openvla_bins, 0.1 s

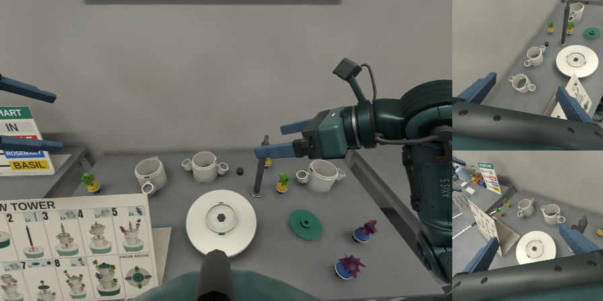R 99 -22 355, -72 10 69, 60 -41 68, 110. L -340 -58 342, 46 11 88, 42 85 -33, 110. Base. Camera 625, 0 -75 -66

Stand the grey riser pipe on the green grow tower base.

128 126 130 127 129 124 255 128 128 128 128 128 128 255 128 128 128
